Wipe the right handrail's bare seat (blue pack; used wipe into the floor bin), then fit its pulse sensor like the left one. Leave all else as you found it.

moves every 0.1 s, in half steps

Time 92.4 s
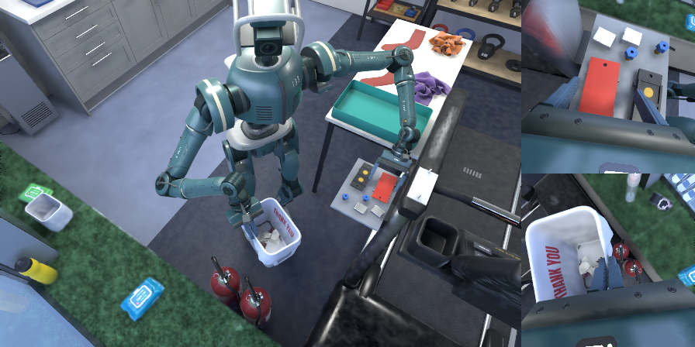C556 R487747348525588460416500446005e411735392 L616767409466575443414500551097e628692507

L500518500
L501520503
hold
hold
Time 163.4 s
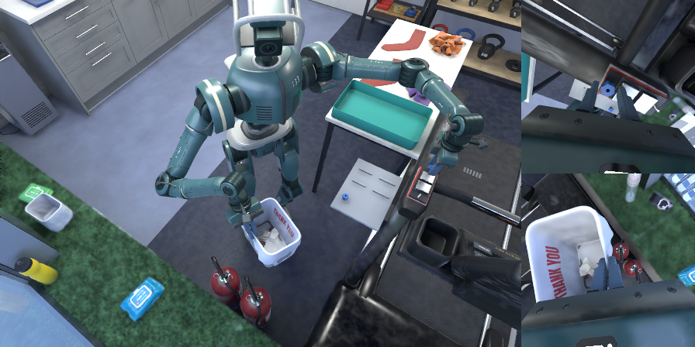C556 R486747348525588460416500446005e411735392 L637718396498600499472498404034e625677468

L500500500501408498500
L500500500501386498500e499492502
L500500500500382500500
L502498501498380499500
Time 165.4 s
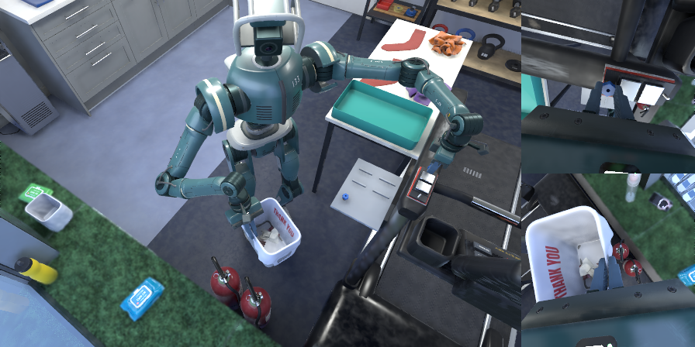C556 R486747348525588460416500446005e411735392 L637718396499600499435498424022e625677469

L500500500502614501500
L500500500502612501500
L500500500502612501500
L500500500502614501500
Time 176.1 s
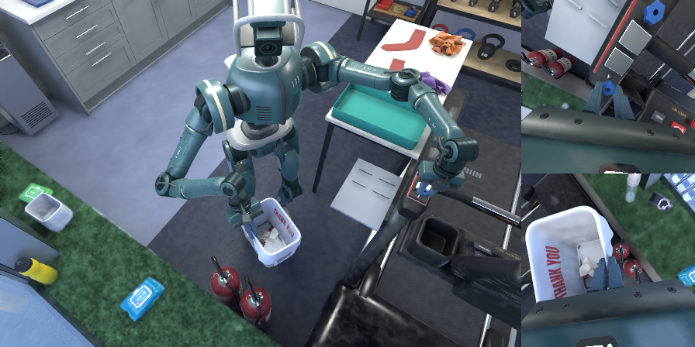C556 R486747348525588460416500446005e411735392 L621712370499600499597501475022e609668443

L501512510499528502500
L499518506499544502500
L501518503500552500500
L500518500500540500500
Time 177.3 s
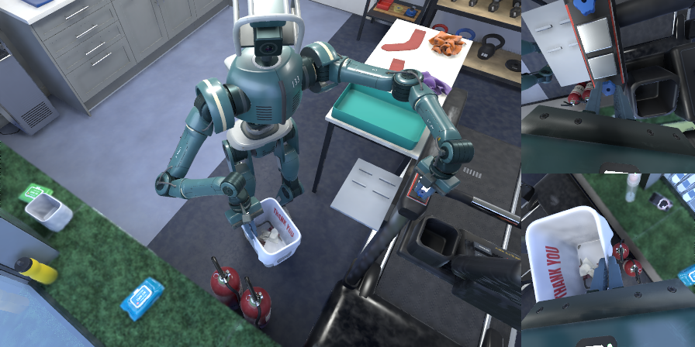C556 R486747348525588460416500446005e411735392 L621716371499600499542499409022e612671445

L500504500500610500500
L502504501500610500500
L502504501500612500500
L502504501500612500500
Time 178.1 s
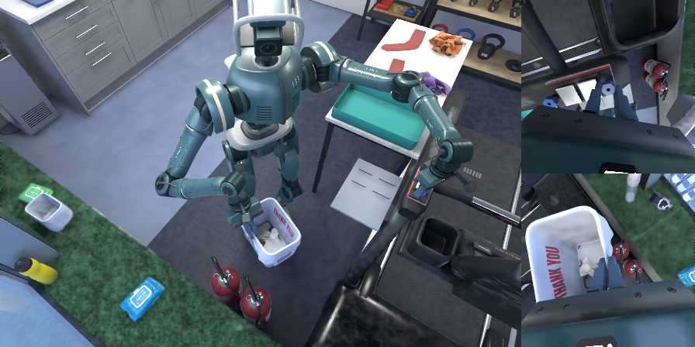C556 R486747348525588460416500446005e411735392 L621717372499600498407498463022e613673446

L501504498502610501500
L501504498500612500500
L501504498500612500500e500498500
L501504498502610501500
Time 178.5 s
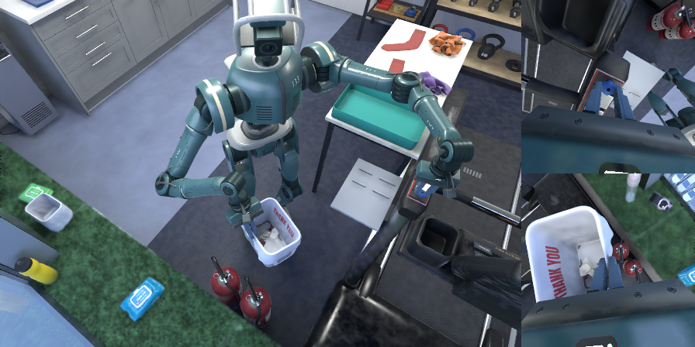C556 R486747348525588460416500446005e411735392 L622717372499600499409499542022e613673446

L501504498500610500500
L501504498500612500500
L499504497502612501500
L499504497500610500500
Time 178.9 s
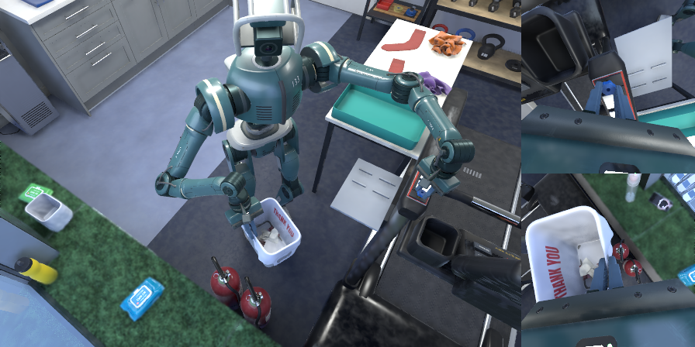C556 R486747348525588460416500446005e411735392 L622717372499600499467501594022e613674445

L499504497500612500500
L499504497502612501500
L498504499500610500500
L498504499500612500500
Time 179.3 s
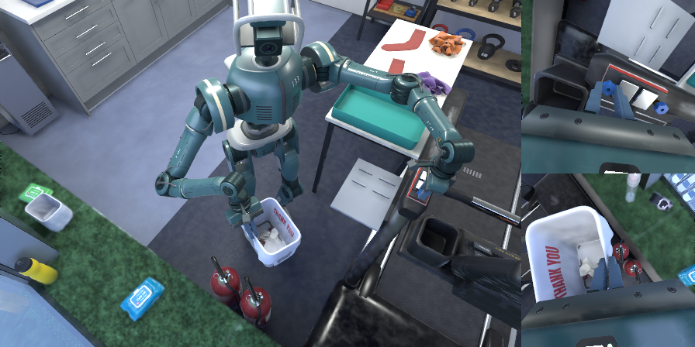C556 R486747348525588460416500446005e411735392 L622717371499600498546502589022e612674445

L498504499502612501500
L498504499502604501500
L498504499500568500500
L498504499500526500512
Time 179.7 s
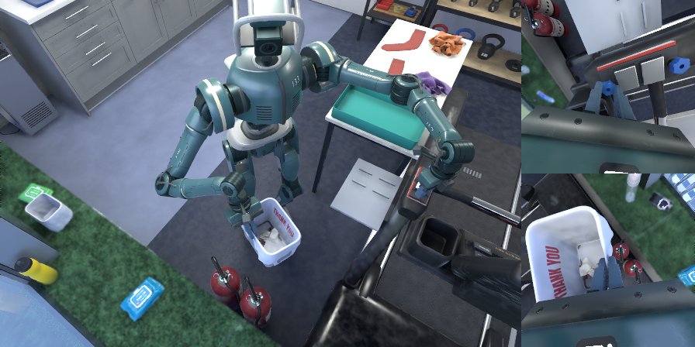C556 R486747348525588460416500446005e411735392 L622717371499600498592502539022e612675445

hold
L500502500
hold
L501498503500490500500
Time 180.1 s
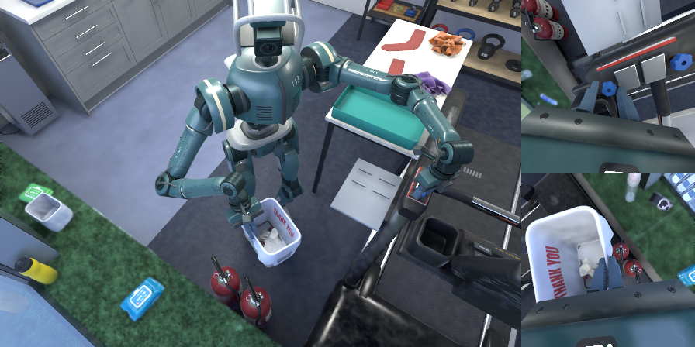C556 R486747348525588460416500446005e411735392 L622717371499600498593502537034e612675445

L499498502500450500500
L499496502500408500500
L499498502500386500500
L501498503500384500500e501490503
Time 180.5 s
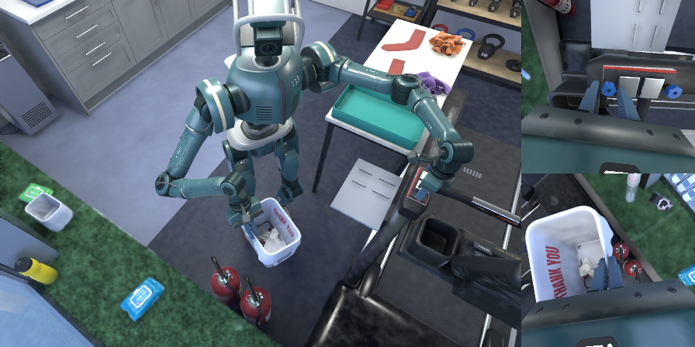C556 R486747348525588460416500446005e411735392 L621717371499600499559502580034e613675445

L499500502500380500500
L500498500500380500500
L500500500500382500500
L500500500500382500500
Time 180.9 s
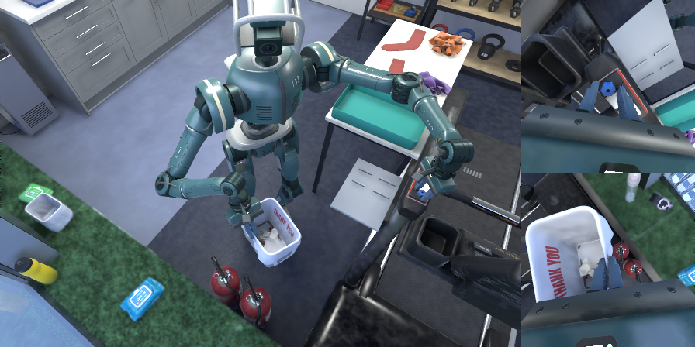C556 R486747348525588460416500446005e411735392 L621717371498600499476501597034e612673445

L500500500500382500500
L500500500501380498500
L500500500501380498500
L500500500498380499500
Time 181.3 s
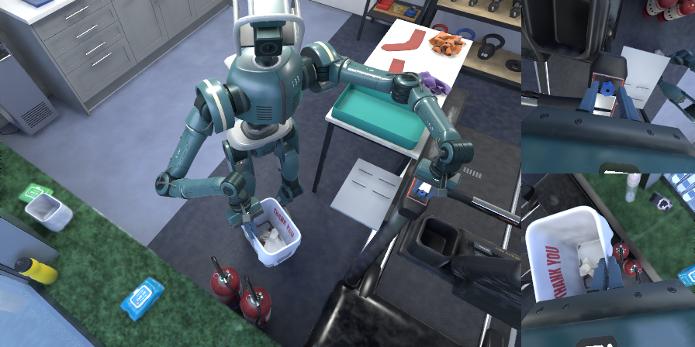C556 R486747348525588460416500446005e411735392 L621717371499600499411499545034e612673445

L500500500498380499500
L502500501500382500500
L500500500500380500500
L500500500500380500500e498490499
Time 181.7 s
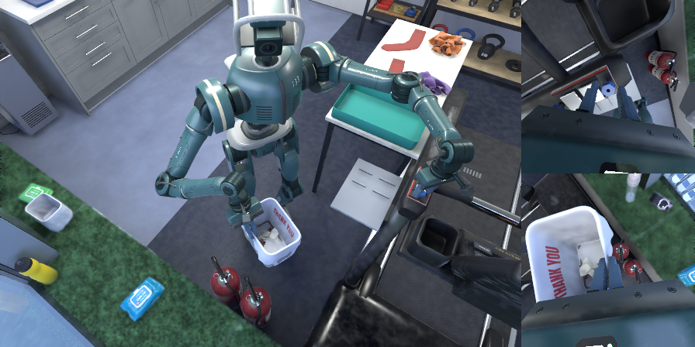C556 R486747348525588460416500446005e411735392 L621717371499600499408498460034e612673445

L500500500500382500500
L500498500500382500500
L500500500500380500500
L500500500501380498500
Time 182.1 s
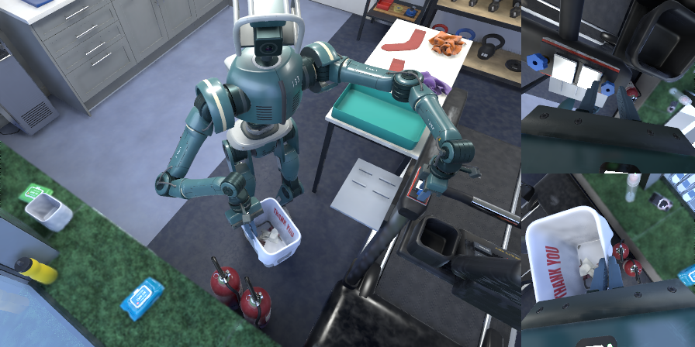C556 R486747348525588460416500446005e411735392 L621716371498600499460498408034e612672445

L500500500501380498500
L500500500500382500500
L500500500498380499500
L502500501500390500500
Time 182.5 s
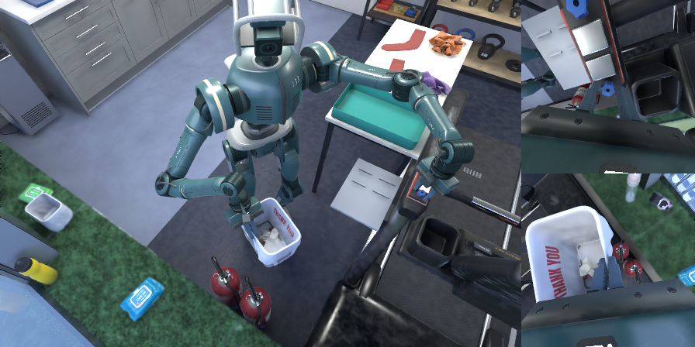C556 R486747348525588460416500446005e411735392 L621717371499600499554500416034e612671445

L499500502500428500500
L499500502500474500466
L500500500500496500500
hold
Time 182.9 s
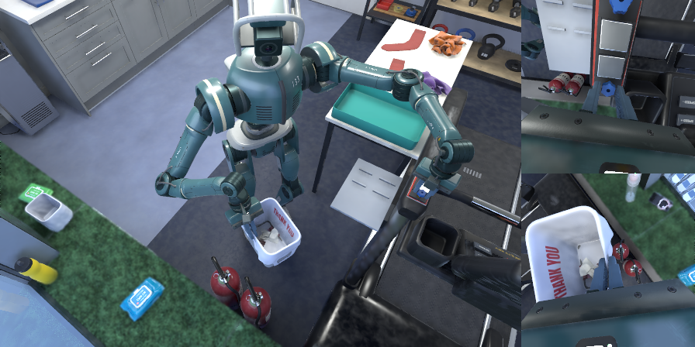C556 R486747348525588460416500446005e411735392 L621717371499600499578500437023e612671446

hold
L500500500500508500500
L500500500500548500500
L500500500500592500500
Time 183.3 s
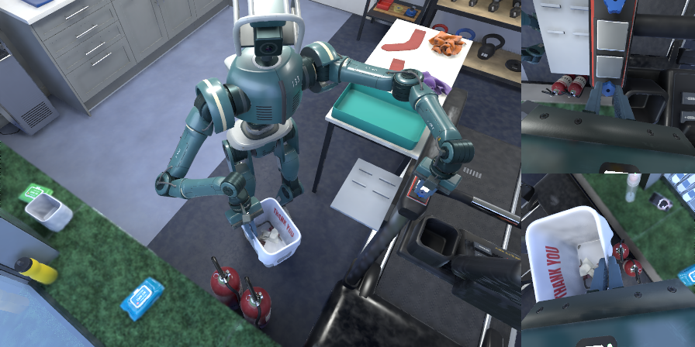C556 R486747348525588460416500446005e411735392 L621717371499600499569500427022e612671446

L500500500500616500500
L500500500500620500500
L500500500500618500500
L500500500500620500500
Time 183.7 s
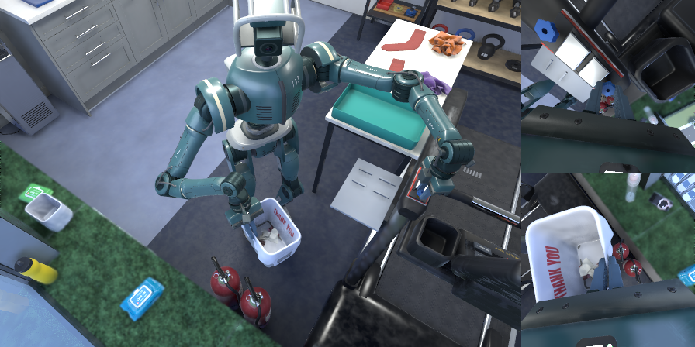C556 R486747348525588460416500446005e411735392 L622717371499600499491498400022e612672446

L500500500502620501500
L500500500502618501500
L500500500500620500500
L500500500500618500500e500496500
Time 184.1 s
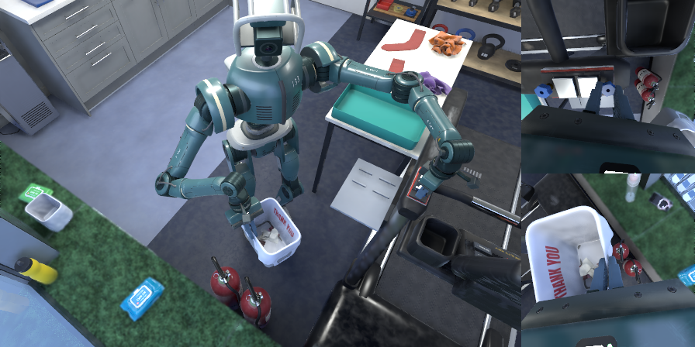C556 R486747348525588460416500446005e411735392 L622717371499600499418498443022e612673445

L500500500500620500500
L500500500500620500500
L500500500502618501500
L500500500502612501500
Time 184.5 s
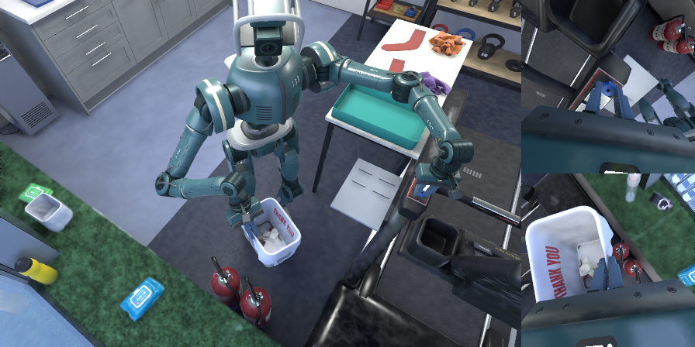C556 R486747348525588460416500446005e411735392 L622717371499600499403499526022e612673445

L500500500500572500500
hold
hold
hold
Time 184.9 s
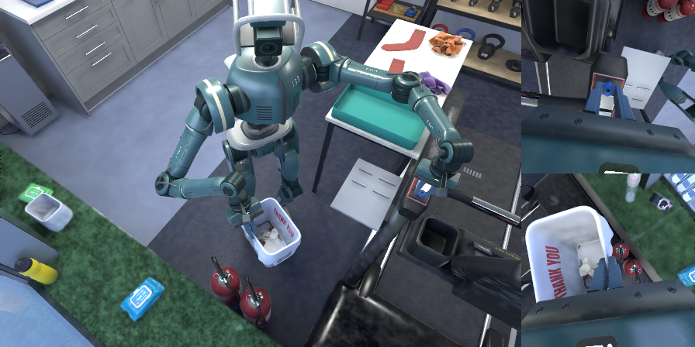C556 R486747348525588460416500446005e411735392 L622717371499600498416500555022e613673446

L500500500500548500500
L500500500502596501500
L500500500502618501500
L500500500500618500500
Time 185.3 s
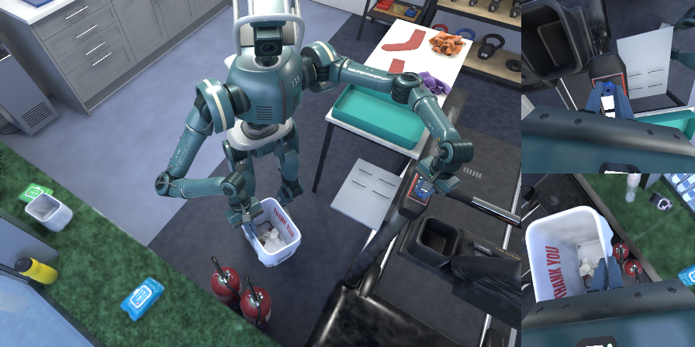C556 R486747348525588460416500446005e411735392 L622717371499600499457501591022e613674445

L500500500500620500500
L500500500502620501500
L500500500502618501500
L500500500500618500500
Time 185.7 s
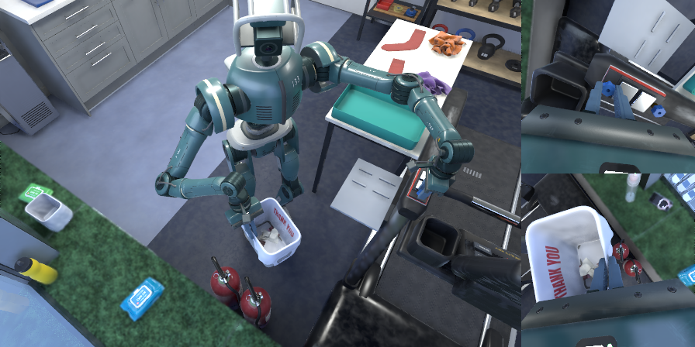C556 R486747348525588460416500446005e411735392 L622717371499600498542502591022e613674445

L500500500500620500500
L500500500502610501500
L498500499500572500500
L498500499500528500512
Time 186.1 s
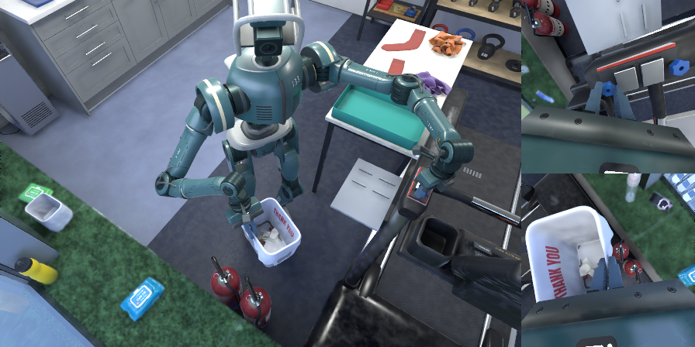C556 R486747348525588460416500446005e411735392 L622717371499600498592502540022e613675445

hold
hold
hold
L502500501500492500500
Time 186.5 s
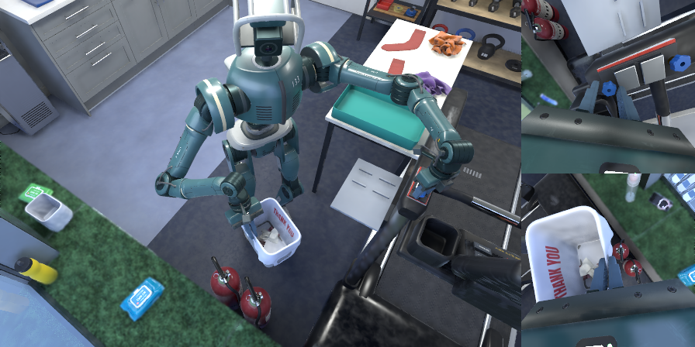C556 R486747348525588460416500446005e411735392 L621717371499600499593502537034e613675445

L502500501500452500500
L502500501500406500500
L499500502501386498500
L499500502501382498500e498490499
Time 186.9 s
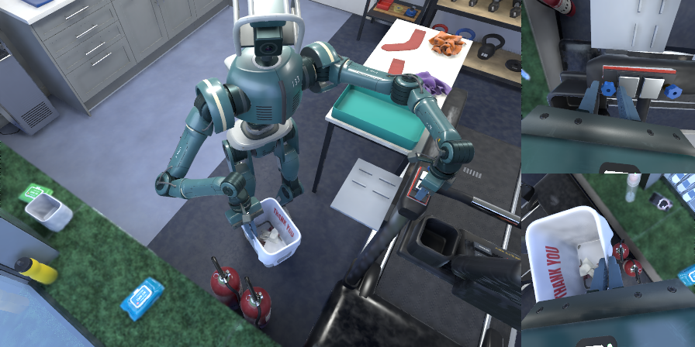C556 R486747348525588460416500446005e411735392 L622717371499600499559502581034e613675445

L500500500500380500500
L500498500498382499500
L500500500498380499500
L500500500500382500500
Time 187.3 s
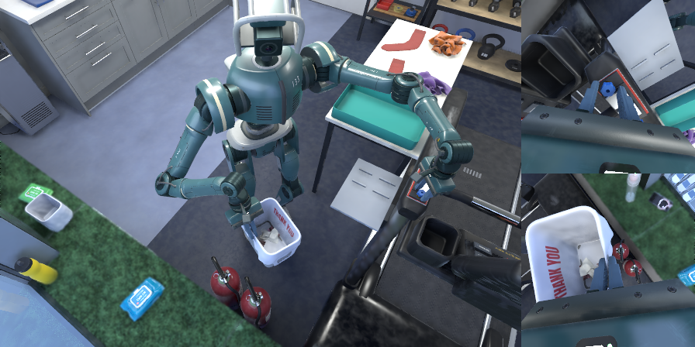C556 R486747348525588460416500446005e411735392 L621717371499600499476501597034e612674445

L500500500500380500500
L500500500500380500500
L500500500498380499500
L502500501498380499500
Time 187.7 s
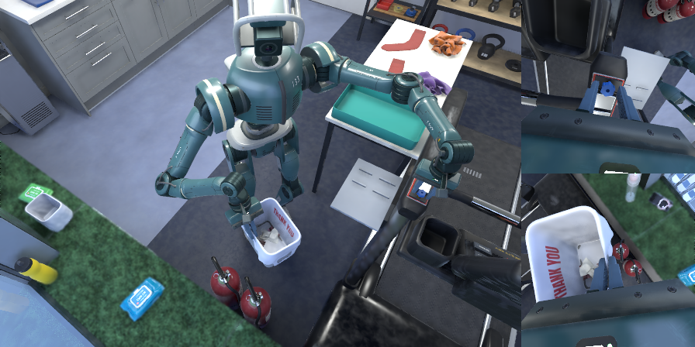C556 R486747348525588460416500446005e411735392 L621717371499600499410499544034e612674445

L500500500500380500500
L500500500500380500500
L500500500501382498500e497490501
L500500500501380498500
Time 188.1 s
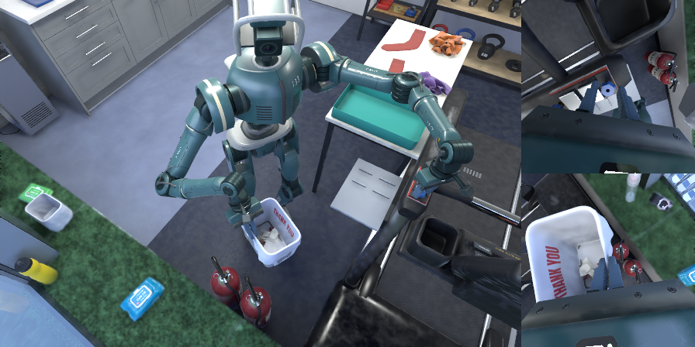C556 R486747348525588460416500446005e411735392 L622717371499600499409499459034e612673445

L500498500500382500500
L500500500498382499500
L500500500498382499500
L500500500500380500500
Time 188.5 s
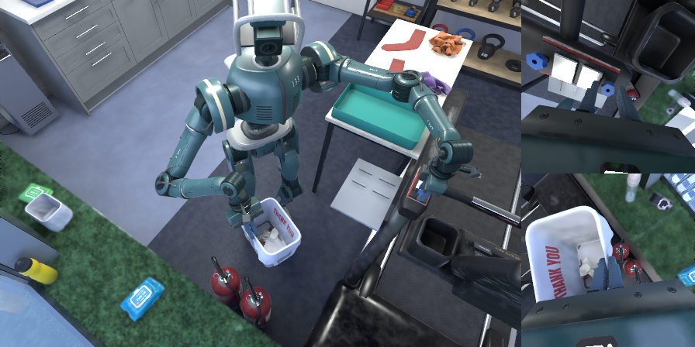C556 R486747348525588460416500446005e411735392 L621717371499600499472498404034e612672446

L500500500500380500500
L500500500500380500500
L499500502500380500500
L501500503500388500500
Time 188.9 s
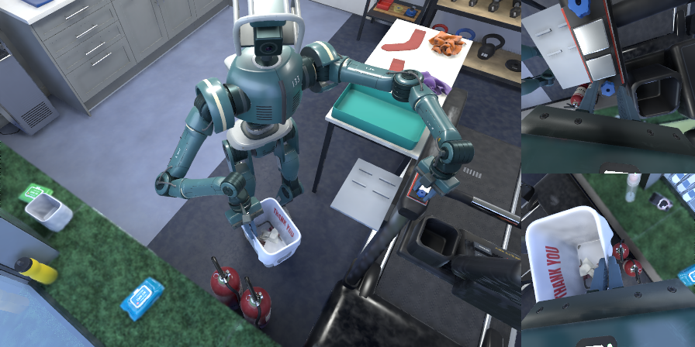C556 R486747348525588460416500446005e411735392 L621717371499600499556500417034e612671445

L500500500500430500500
L500500500500474500466
hold
hold
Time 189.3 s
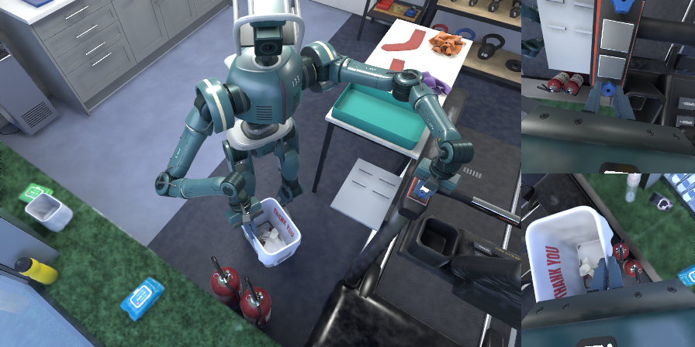C556 R486747348525588460416500446005e411735392 L621717371499600499579500439022e612671446

hold
L500500500500508500500
L500500500500548500500e498496499
L500500500500592500500
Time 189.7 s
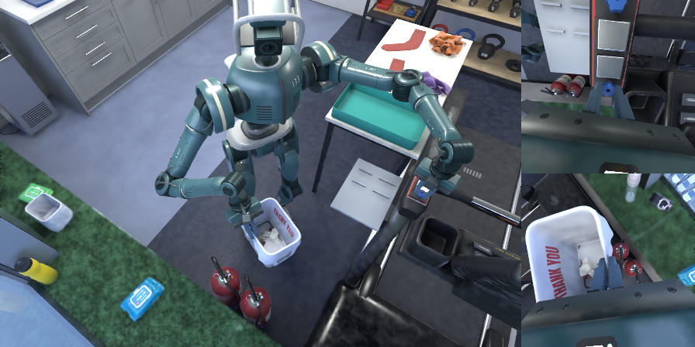C556 R486747348525588460416500446005e411735392 L621717371499600499570500428022e612671446

L500500500500614500500
L500500500500618500500
L500500500500620500500
L500500500500620500500
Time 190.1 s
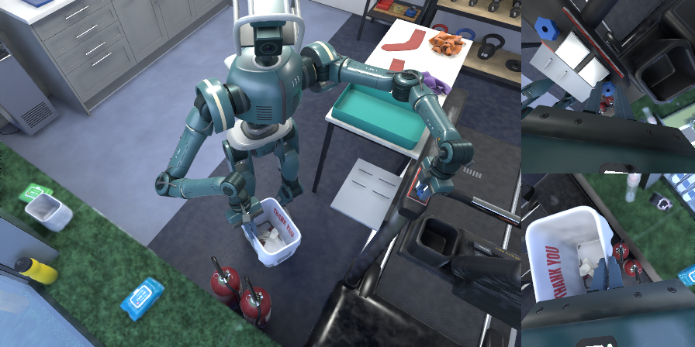C556 R486747348525588460416500446005e411735392 L621717371499600499492499400022e612672446

L500500500502620501500
L500500500502620501500
L500500500500620500500
L500500500500620500500
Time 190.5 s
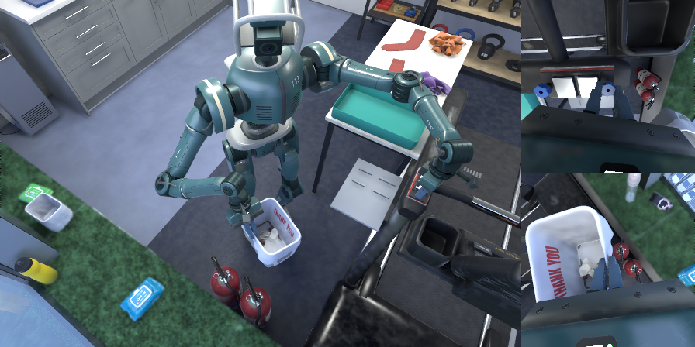C556 R486747348525588460416500446005e411735392 L621717372499600499418498443022e613673446

L500500500502618501500
L500500500502620501500
L498500499502620501500
L498500499502618501500
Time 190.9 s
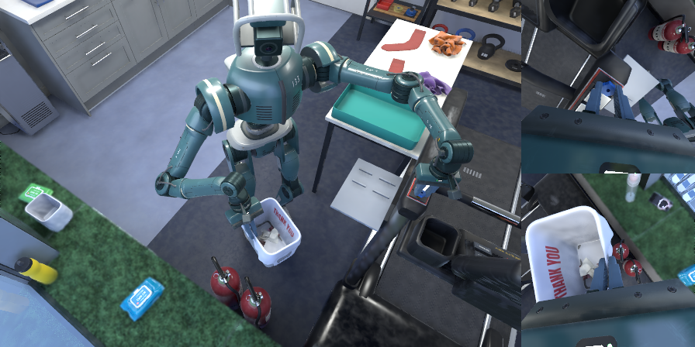C556 R487747348525588460416500446005e411735392 L622717372499600499403499526022e613674446

L498500499502618501500
L498500499502620501500
L498500499502620501500
L498500499502622501500
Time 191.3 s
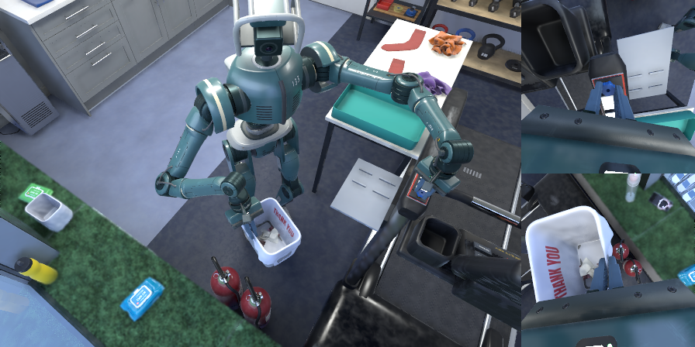C556 R487747348525588460416500446005e411735392 L622717372499600498457501590022e613674445

L498498499502620501500
L498498499502620501500
L498498499502620501500
L497498501502618501500
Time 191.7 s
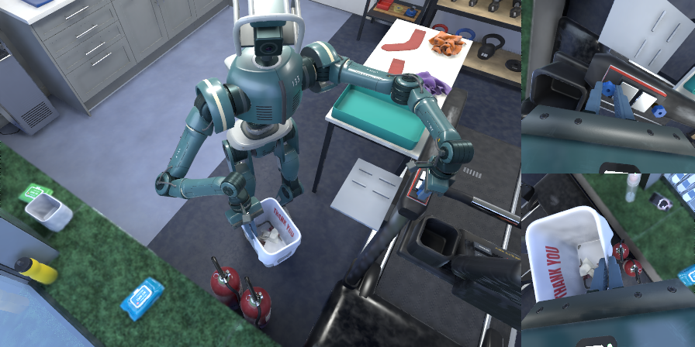C556 R487747348525588460416500446005e411735392 L622717371499600498542502591022e613675445

L497498501502618501500
L497498501502614501500
L497498501500572500500
L497498501500526500512
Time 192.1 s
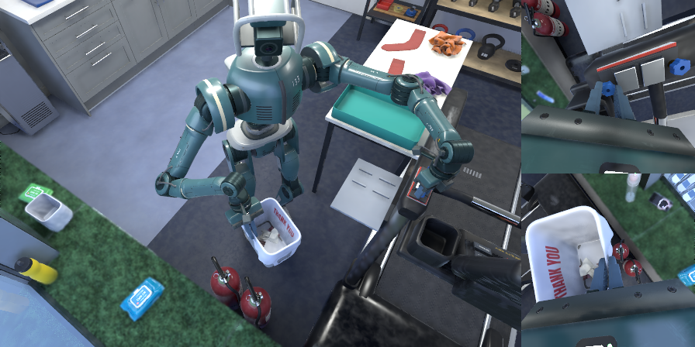C556 R487747348525588460416500446005e411735392 L622717371499600498591502542022e613675445

hold
L500498500501500498500
hold
L502502501500492500500
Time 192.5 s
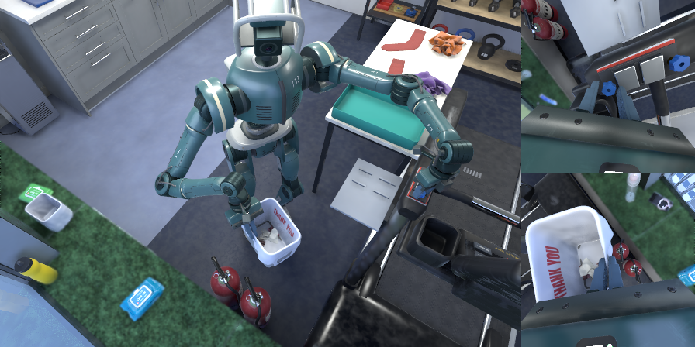C556 R486747348525588460416500446005e411735392 L621717371499600499593501537034e613675445

L502502501500452500500e499490502
L500502500500416500500
L500500500500432500500
hold
